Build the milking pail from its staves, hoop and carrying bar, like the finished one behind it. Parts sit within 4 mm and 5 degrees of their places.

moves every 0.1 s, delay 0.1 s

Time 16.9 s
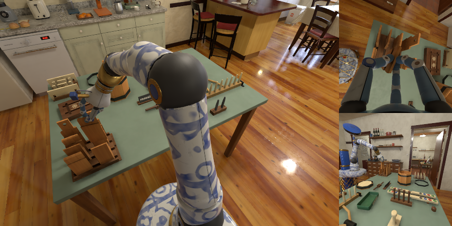C546 R418608359440579489482500598001t500487646i505505645m496505646e502536300

R524466523500528500500
R528474527500529500500
R530482530500529500500
R532487531500528500500
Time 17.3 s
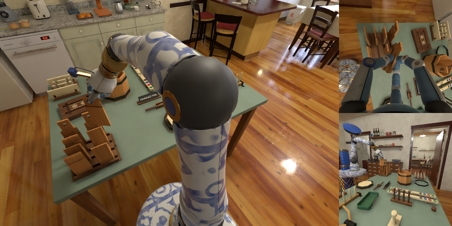C546 R429594369440579514523500597002t500487646i505505645m496505646e508533291

R533492532500528499500
R534496533500529499500
R534500533501529499500
R534503532501529499500
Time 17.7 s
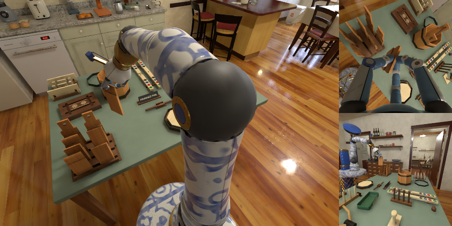C546 R443591384451579537561501579002t500487646i505505645m496505646e510532288

R534507532500529499500
R534510532500529499500
R533513531501529499500
R532516530501529499500
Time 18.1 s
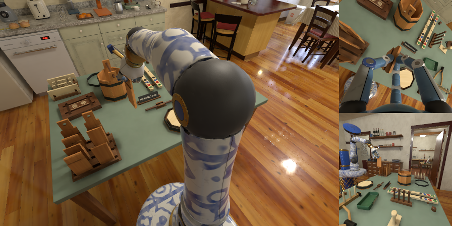C546 R459594398471579554588501547001t500487646i505505645m496505646e509533291

R532519529500529499500
R532522529500529499500
R531526527501529499500
R530531525501528499500
